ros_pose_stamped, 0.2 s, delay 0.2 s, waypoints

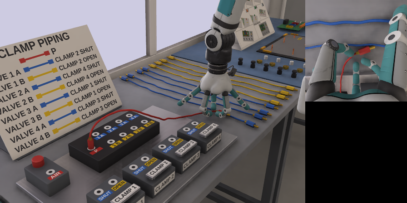R 487 -53 10, 0 0 -100, -54 84 0, 27, tips 0 -21 131, 109 -36 132, 12 17 131, -13 17 132, -112 -36 130. Base. Camera -2 843 558, 57 -69 -45, -77 -64 -1
pose: {position: {x: 0.4865, y: -0.0526, z: 0.0097}, orientation: {x: -0.281, y: 0.960, z: 0.001, w: 0.001}}
gripper: {position: 0.0267}
thumb: {thumb_x: 0.0000, thumb_y: -0.0215, thumb_z: 0.1315}
index: {index_x: 0.1092, index_y: -0.0358, index_z: 0.1325}
middle: {middle_x: 0.0124, middle_y: 0.0172, middle_z: 0.1314}
ring: {ring_x: -0.0126, ring_y: 0.0172, ring_z: 0.1316}
little: {little_x: -0.1118, little_y: -0.0363, little_z: 0.1302}
base: {forward: 0.0000, left: 0.0000, turn_left: 0.000}

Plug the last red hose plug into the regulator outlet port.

pose: {position: {x: 0.4858, y: -0.0582, z: 0.0108}, orientation: {x: -0.261, y: 0.965, z: 0.001, w: 0.000}}
gripper: {position: 0.0193}
thumb: {thumb_x: 0.0000, thumb_y: -0.0178, thumb_z: 0.1307}
index: {index_x: 0.1119, index_y: -0.0361, index_z: 0.1298}
middle: {middle_x: 0.0098, middle_y: 0.0142, middle_z: 0.1307}
ring: {ring_x: -0.0104, ring_y: 0.0141, ring_z: 0.1309}
little: {little_x: -0.1130, little_y: -0.0369, little_z: 0.1297}
base: {forward: -0.0001, left: 0.0001, turn_left: 0.000}
